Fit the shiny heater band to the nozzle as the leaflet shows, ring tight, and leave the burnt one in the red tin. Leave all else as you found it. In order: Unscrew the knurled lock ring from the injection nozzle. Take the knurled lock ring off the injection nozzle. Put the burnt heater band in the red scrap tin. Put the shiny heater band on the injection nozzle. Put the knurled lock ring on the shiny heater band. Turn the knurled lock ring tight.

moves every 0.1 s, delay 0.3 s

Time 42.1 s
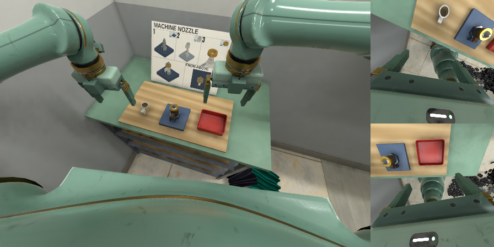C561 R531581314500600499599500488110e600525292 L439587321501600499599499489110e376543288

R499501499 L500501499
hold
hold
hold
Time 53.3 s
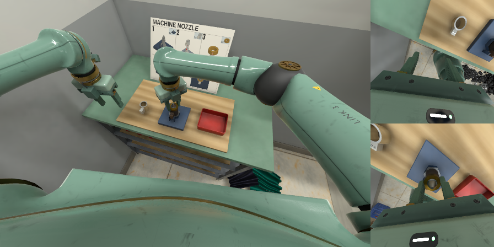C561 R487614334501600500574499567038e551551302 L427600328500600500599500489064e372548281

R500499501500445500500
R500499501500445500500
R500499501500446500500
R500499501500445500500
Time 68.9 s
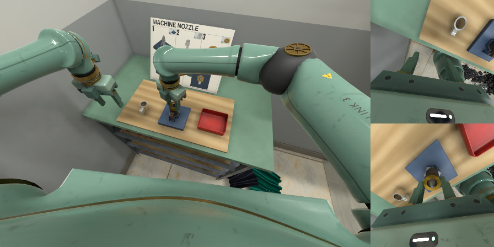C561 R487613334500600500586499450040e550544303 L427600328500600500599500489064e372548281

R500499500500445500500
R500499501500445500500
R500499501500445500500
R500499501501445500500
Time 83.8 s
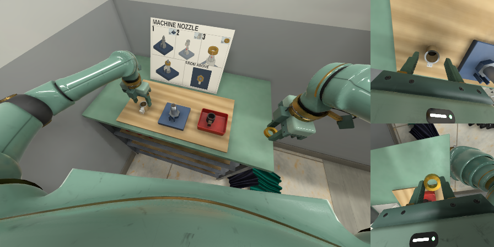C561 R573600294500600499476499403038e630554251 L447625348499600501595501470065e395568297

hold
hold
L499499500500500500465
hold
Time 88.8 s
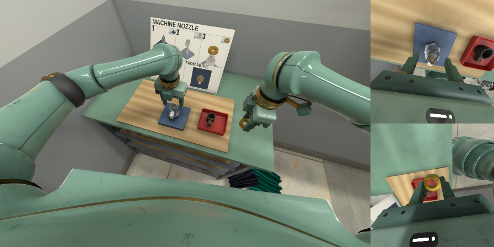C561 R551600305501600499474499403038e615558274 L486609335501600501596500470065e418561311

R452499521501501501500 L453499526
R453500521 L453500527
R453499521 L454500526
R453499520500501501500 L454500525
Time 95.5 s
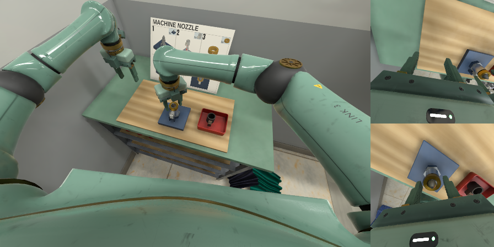C561 R487613334501600499578499562052e550551302 L436600365501600500595499470065e397556304

R500499499500446500500
R500499499499445500500
R500500500500445500500
R500500500500446501500
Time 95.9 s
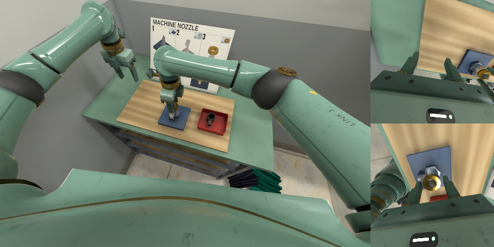C561 R487614335501600500517500599052e550554301 L436600365501600500595499470065e397556304

R500499500500446501500
R500500500500446500500
R500500499500446500500
R500499499500445500500
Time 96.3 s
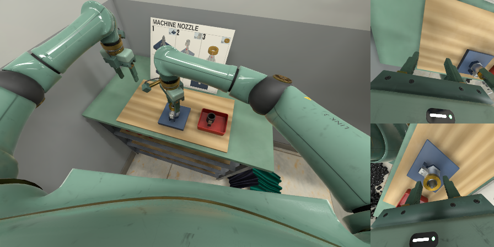C561 R487613335500600499431501572052e550559300 L436600365501600500595499470065e397556304

R501499500500446500500
R500500500500446501500
R500500500500445501500
R500499499500445500500
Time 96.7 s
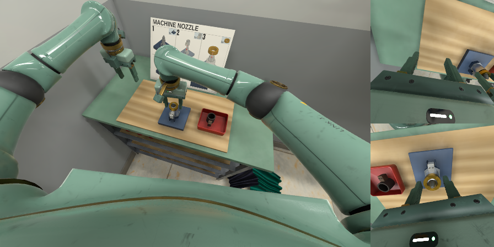C561 R487613334501600499400501497052e549562299 L436600365501600500595499470065e397556304

R500499499500446500500
R501500500500446500500
R500500500500446501500
R500500499500449501500
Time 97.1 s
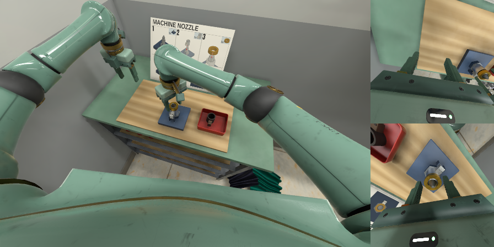C561 R487613334501600499435500424052e548564298 L436600365501600500595499470065e397556304

R500499499500468500500
hold
hold
R500500500
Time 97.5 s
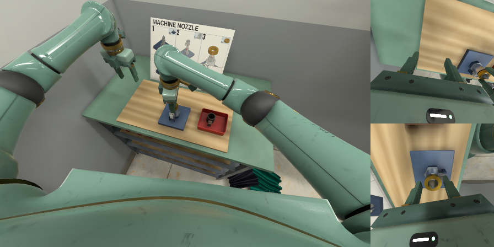C561 R487613334501600499505499400052e547566297 L436600365501600500595499470065e397556304

R500500500500504500477
R500500499500523500500
R501499501501544500500
R500499500500554500500
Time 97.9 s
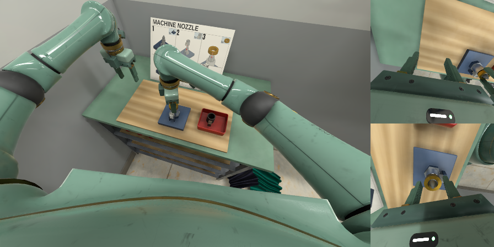C561 R487613335501600499508499400051e547566297 L436600365501600500595499470065e397556304

R500499500501555500500
R500499500501555499500
R500499500500555499500
R500499501501555499500
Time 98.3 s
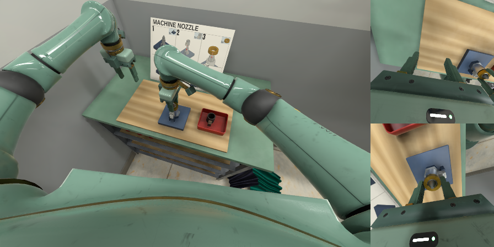C561 R487613334500600499446499416040e548564298 L436600365501600500595499470065e397556304

R501499501501555500500
R501499500501555500500
R501499499500555499500
R500499499500555499500
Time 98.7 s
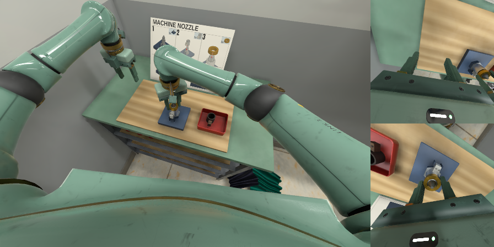C561 R487614335500600499401500483039e549561299 L436600365501600500596499470065e397556304

R500499499500555499500
R500499499500555499500
R500499499500555499500
R500499499500555499500
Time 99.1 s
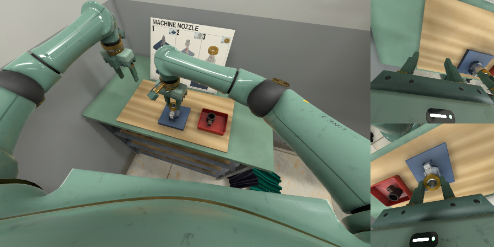C561 R487614335500600499416501554038e550559300 L436600365501600500596499470065e397556304

R500499499500555499500
R500499499500554499500
R500499499500554499500
R500499499500555499500
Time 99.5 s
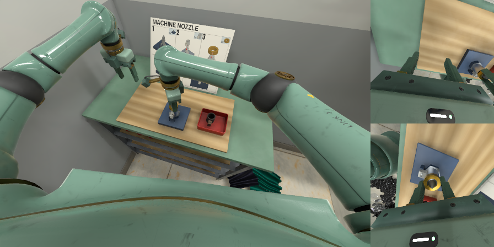C561 R487614335500600500494500600038e551554301 L436600365501600500596499470065e397556304

R500500499500555499500
R500500499500555499500
R500500499500555499500
R500500499500555499500
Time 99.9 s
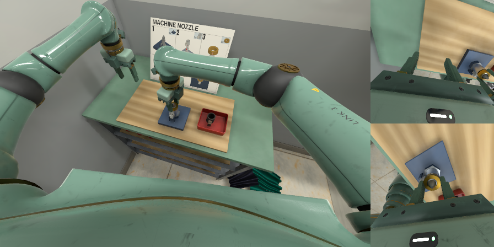C561 R487614334501600499570500572038e551550302 L436600365501600500595499470065e397556304

R500500499500555499500
R500500499500555499500
R500500499500555499500
R500500499499554499500
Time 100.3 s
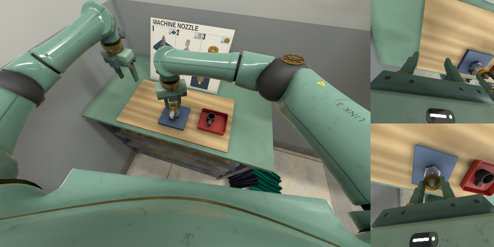C561 R487614334500600499600500506038e550547303 L436600365501600500595499470065e397556304

R500500499499547499514
R500500499499509499500
R501499500499467499500
R501499500500448500500
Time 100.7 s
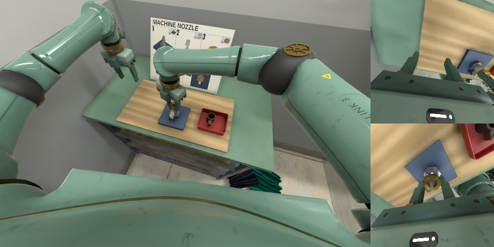C561 R487614335500600500565500424041e549541303 L436600365501600500595499470065e397556304

R501499500500445500500
R501499500500445500500
R500500500500445500500
R500500499500445500500
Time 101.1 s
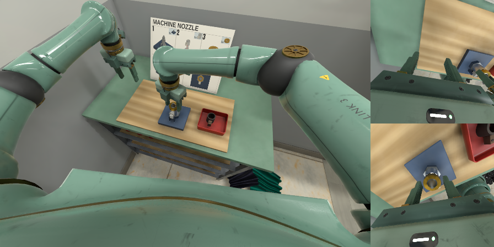C561 R487614334501600499588499452052e550544303 L436600365501600500595499470065e397556304

R500499499500445500500
R500499500500446500500
R500500500500446500500
R500500500500445500500
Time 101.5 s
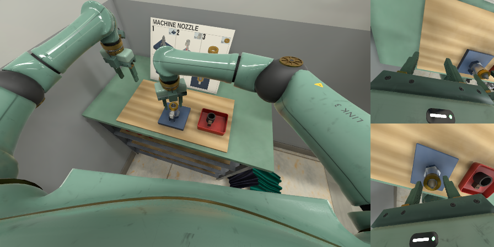C561 R487614334501600499590499543052e550550302 L436600365501600500595499470065e397556304

R500500499500445500500
R500499500500445500500
R500500500500445500500
R500500500500445500500
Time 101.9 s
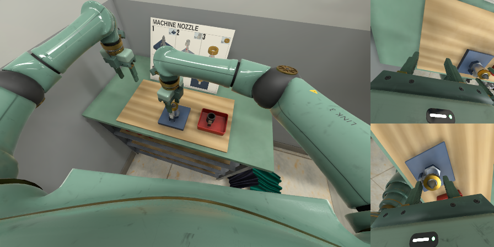C561 R487614334501600499539500592052e550553301 L436600365501600500596499470065e397556304

R500500499500446500500
R500499499500446501500
R500499499500445500500
R500500500500445500500
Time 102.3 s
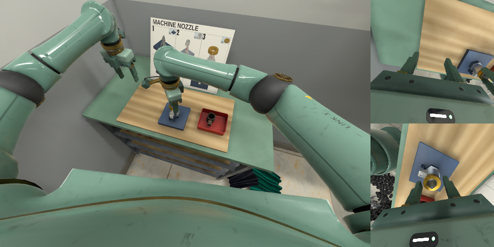C561 R487614335501600499457501590052e550557300 L436600365501600500596499470065e397556304

R500500500500446500500
R501500500500446500500
R500499499500445501500
R500500499500445500500
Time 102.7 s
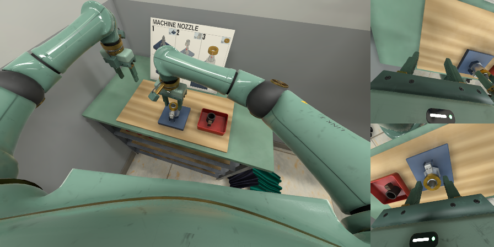C561 R487614334501600499404501529052e549560299 L436600365501600500596499470065e397556304

R501500500500445500500
R500499500500445500500
R500499499500453500477
R500499499500492500500
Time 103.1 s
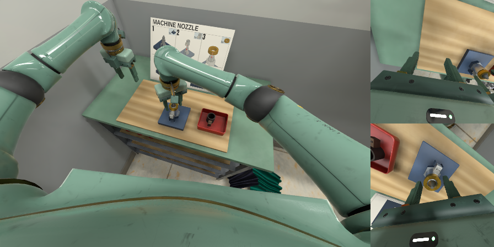C561 R487614334501600499414500449052e548563298 L436600365501600500595499470065e397556304

R500500500500533500500
R500500500500552500500
R500500500500556500500
R500500500500555500500
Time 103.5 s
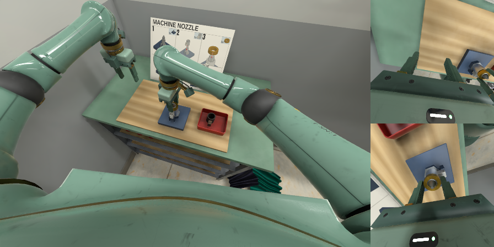C561 R487614334501600499453499412041e548565297 L436600365501600500595499470065e397556304

R500500500501555499500
R500500500500555499500
R500500500500555499500
R501500500500555499500
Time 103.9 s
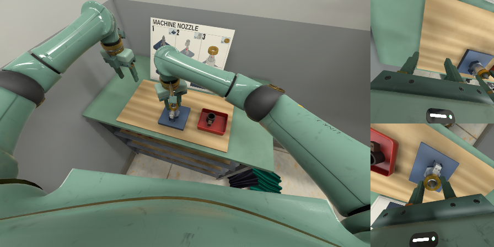C561 R487614334500600499401500483041e549561299 L436600365501600500595499470065e397556304

R501500500500555499500
R501500500500554499500
R500500500500554499500
R500500500500555499500
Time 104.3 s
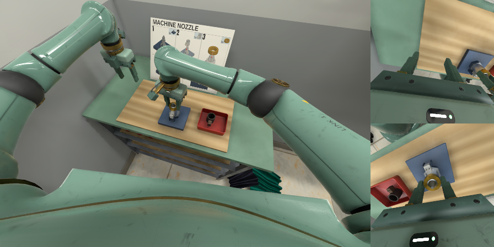C561 R487614334500600499416500554041e550559300 L436600365501600500595499470065e397556304

R501500499500555499500
R501500499500555499500
R501500499499555499500
R500500499500555499500
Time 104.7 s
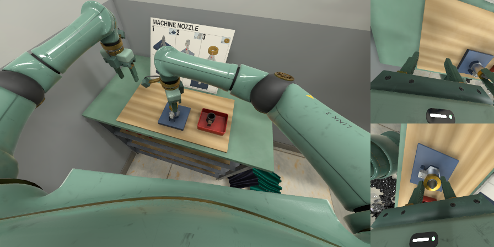C561 R487614335500600500483500599041e550556301 L436600365501600500595499470065e397556304

R500500499500555499500
R500500499500555500500
R500500499500555500500
R500500498500555499500
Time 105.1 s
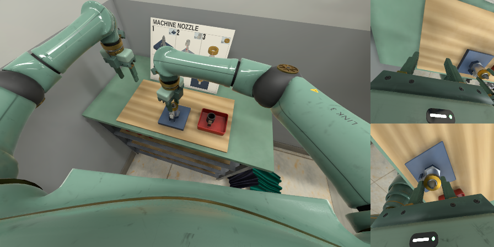C561 R487614335501600500570500571041e550550302 L436600365501600500595499470065e397556304

R500500498500555499500
R500500498500554499500
R500500498500554499500
R500500498500555499500
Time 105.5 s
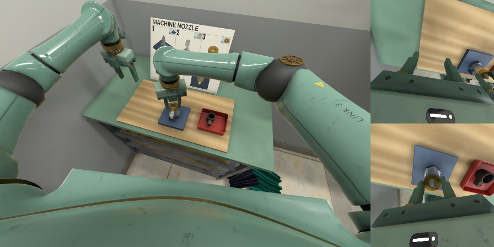C561 R487614335501600499600499495041e550546303 L436600365501600500595499470065e397556304

R500500498500551499500
R500500498500531499500
R500500498499511499500
hold
